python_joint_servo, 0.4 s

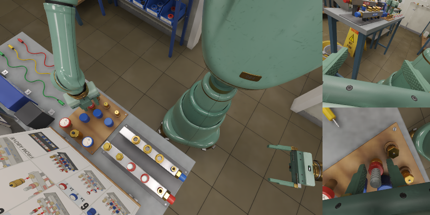R joints 31 73 -77 80 92 -49 -27, 291 -534 21, 1 0 -100, -75 66 -1, 41. L joints 7 30 -19 58 147 -98 92, 326 215 54, 7 -97 -21, -99 -8 6, 110. Torso joints 488. Base. Camera 485 -210 673, -38 -5 -92, -26 96 6
right.servo_j([0.546, 1.282, -1.342, 1.388, 1.614, -0.854, -0.472])
right.gripper.move(0.041)
left.servo_j([0.116, 0.532, -0.336, 1.008, 2.567, -1.718, 1.612])
left.gripper.move(0.110)
torso.move(0.488)
base.move(0.000, 0.000, 0.000)

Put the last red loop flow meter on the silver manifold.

right.servo_j([0.547, 1.283, -1.341, 1.389, 1.617, -0.857, -0.474])
right.gripper.move(0.001)
